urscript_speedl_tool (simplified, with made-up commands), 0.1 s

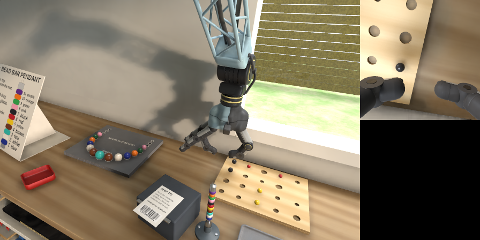R 150 407 583, -1 100 0, -96 -1 29, 35, tips 0 -30 158, 30 124 157, 0 28 160, -30 125 157. Camera 480, 2 44 90, 100 -3 0

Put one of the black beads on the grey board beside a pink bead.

speedl(in_tool([-0.002, -0.073, 0.018, 0.01, -0.03, -0.02]), a=5)
rq_move(195)
set_thumb([0.000, 0.000, 0.000])
set_index([0.000, 0.000, 0.000])
set_middle([0.000, 0.000, 0.000])
set_ring([0.000, 0.000, 0.000])
